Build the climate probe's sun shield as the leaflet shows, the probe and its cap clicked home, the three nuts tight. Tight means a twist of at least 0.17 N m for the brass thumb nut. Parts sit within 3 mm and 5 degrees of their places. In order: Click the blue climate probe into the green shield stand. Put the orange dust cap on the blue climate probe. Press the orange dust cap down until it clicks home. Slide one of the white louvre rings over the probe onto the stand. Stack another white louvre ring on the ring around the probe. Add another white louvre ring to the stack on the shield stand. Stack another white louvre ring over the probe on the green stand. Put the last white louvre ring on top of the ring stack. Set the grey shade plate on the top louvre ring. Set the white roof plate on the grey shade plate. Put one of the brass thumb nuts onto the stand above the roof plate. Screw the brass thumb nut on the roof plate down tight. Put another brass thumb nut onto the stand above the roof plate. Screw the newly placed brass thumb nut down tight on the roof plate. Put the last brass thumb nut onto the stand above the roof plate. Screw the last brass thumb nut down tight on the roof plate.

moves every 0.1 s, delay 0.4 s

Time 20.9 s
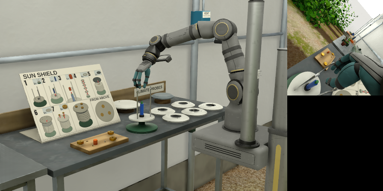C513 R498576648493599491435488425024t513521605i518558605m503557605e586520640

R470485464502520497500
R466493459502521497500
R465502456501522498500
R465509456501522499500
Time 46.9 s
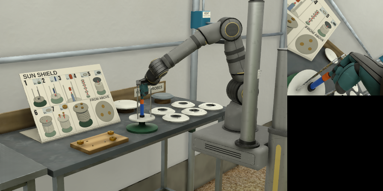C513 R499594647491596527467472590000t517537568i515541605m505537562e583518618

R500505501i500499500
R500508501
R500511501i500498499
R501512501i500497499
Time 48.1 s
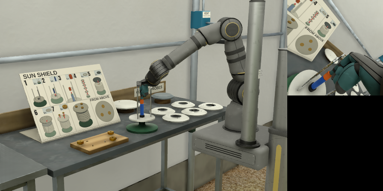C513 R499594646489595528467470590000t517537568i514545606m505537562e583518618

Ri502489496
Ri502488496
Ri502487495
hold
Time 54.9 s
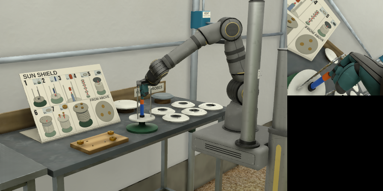C513 R500594646490596527467471590000t517537568i514540604m505537562e583518618

R500496501
R500495501i500501500
R500495501i500502501
R500496501
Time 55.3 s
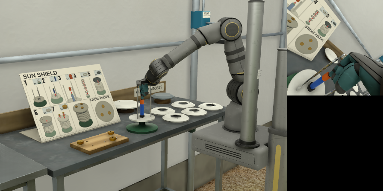C513 R500593647491596527467472590000t517537568i515538604m505537562e584518618

Ri500501500
R500499501
hold
Ri500501501
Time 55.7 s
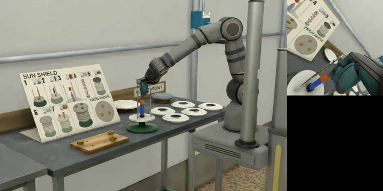C513 R500592647491596527467472590000t517537568i515540604m505537562e584518619

R501498501
R500491501
R500481501
R500469501
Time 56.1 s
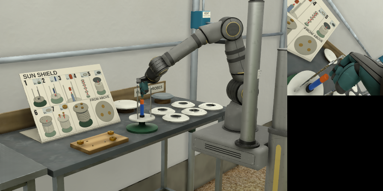C513 R500591647491596527467472590000t517537568i515540604m505537562e584518619

R501461501
R500463501
R500472501
R500484502501500500500
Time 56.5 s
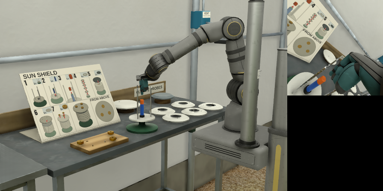C513 R499584647491596527467472590000t517537568i515541605m505537562e587517619

hold
hold
hold
hold
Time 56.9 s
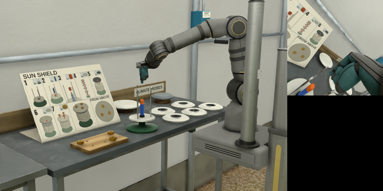C513 R500575647491596527467472590000t517537568i515541605m505537562e590516620

R500500501t500500507i499507502m500500504
Rt499493525i500522504m499502518
Rt497472535i501538501m499519535
Rt496457528i503536499m500546537
Rt497462512i503527496m501545523
Rt498476500i504515497m501531507
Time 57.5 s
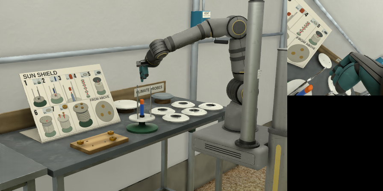C513 R500574647491596528467471590000t517537577i514549607m504536569e590516620

Rt499490498i503509498m501516500
Rt500495499
hold
R500498501t500503501i501498501m500497500
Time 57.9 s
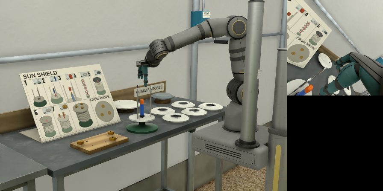C513 R499574647491596528467471590079t513493604i518586605m505583605e590516620

R501491504500503500500t500509501i501492500m500490500
R503483508500507500500t500515501i500489500m500488500
R507478516500511500500t500513500i500490499m500488500
R512478523500513499500t500510500i500490500m500488500
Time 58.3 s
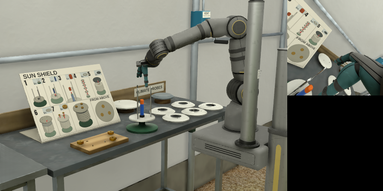C513 R499574647491596528467471590080t513490604i520587605m505588605e590516620

R518482534500516499500t500502500i500498500m500498500
R523487543500518499500t500512499i500492500m500493499
R528494550500520499500t500504500i500497500m500497500
R531499552500521499500t500509499i500495500m500494499
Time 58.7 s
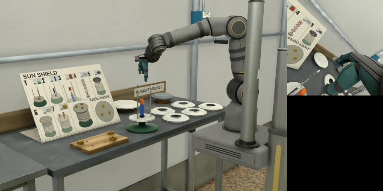C513 R502567651494596528477471593055t513506605i520573605m505573605e590516621

R534504553500522499500t500498500i501500500m500499500
R535508552499522499500i500501500
R536511551499522499500i500501500
R537512550498522499500
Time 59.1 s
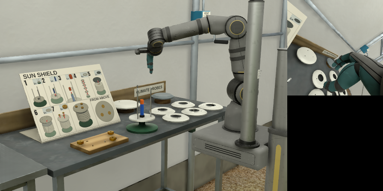C513 R511564668502596529500471596042t513513604i520568605m505568605e590516622

R539514549498522499500m500501500
R540515548497521500500
R541517547496521501500
R542518545496521501500
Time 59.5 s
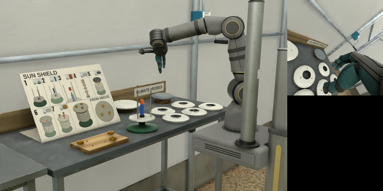C513 R526568689512596524530473592044t513511604i520568605m505567605e588517625

R543519544496521502500
R544520542495521502500
R545521541495521503500
R545522539495520504500
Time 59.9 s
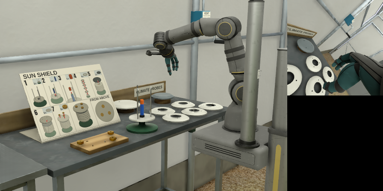C513 R539574703516597517551477583045t513511604i520568605m505568605e584518628

R546523537495520505500
R547524534495520506500e486513525
R548526532495520506500
R549526530495520507500
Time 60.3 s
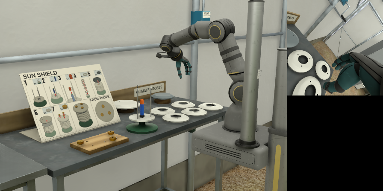C513 R556582718516599506572484568045t513511604i520568605m505568605e578521635

R549528528495519508500
R549529525495519508500
R549531521496519509500
R548532518497519509500
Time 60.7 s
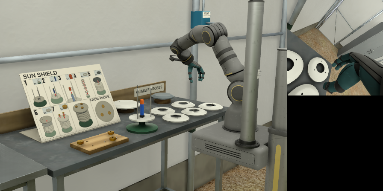C513 R573591730508600496587495548045t513511604i520568605m505568605e574526645

R543533514498518509500
R536534511498516508500
R525530506498513507500
R516524503499509505500
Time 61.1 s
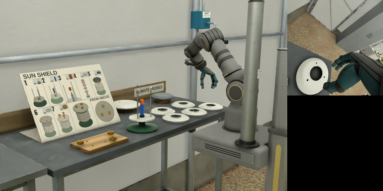C513 R592604738494599489597509522045t513511604i520568605m505568605e576533658

R507513501500505503500
hold
hold
hold
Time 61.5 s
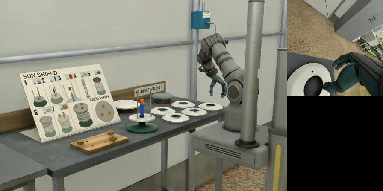C513 R600614741484598488598517508045t513511604i520568605m505568605e579539667

hold
hold
R499499499
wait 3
R504508499
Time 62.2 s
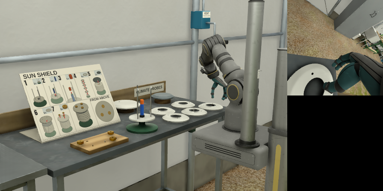C513 R601615741483598489598518506045t513511604i520568605m505568605e579539667

R507516499
R507521498
R504520499
R502518499
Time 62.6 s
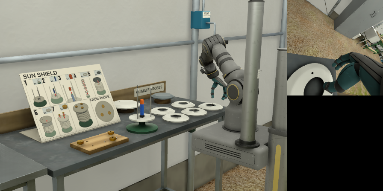C513 R601615740483598489598518506045t513511604i520568605m505568605e579539667

R501516500
R500511500
hold
hold
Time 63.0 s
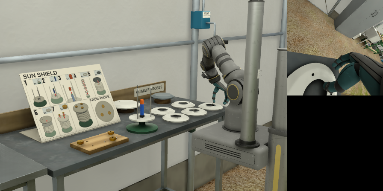C513 R603623740483598489598518506045t513511604i520568605m505568605e579541669

hold
R500501500t500502500i500499500
R500502500500501500500t500506500i500497500m500498500
Rt500509500i500496500m500496500
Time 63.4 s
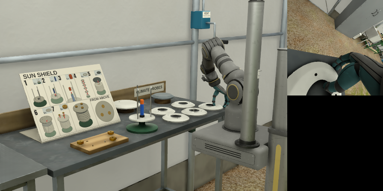C513 R603626740483598489598517506045t513511604i520568605m505568605e579542670

Rt500508499i500496500
R499501500500500500500t500507499i500495500m500496500
R499500500t500506499i500494499m500495499
R499493500
R499484500t500507499m500495499
R499475500500499500500i499496500
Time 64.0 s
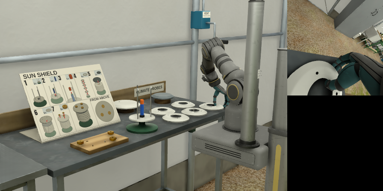C513 R603626740484598489598517505036t513517604i520566605m505566605e579542670

R496470499500498500500t501508499
R488465495500496500500
R478459492500493500500
R469456486500491500500
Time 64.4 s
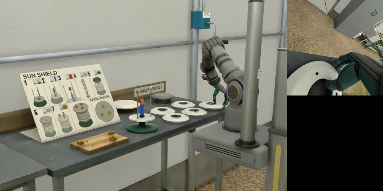C513 R603620740484598489598517506035t513517604i520564605m505564605e579540668

R463456482500490500500
R459459478500489500500
R457461476500489500500
R456463474499489500500
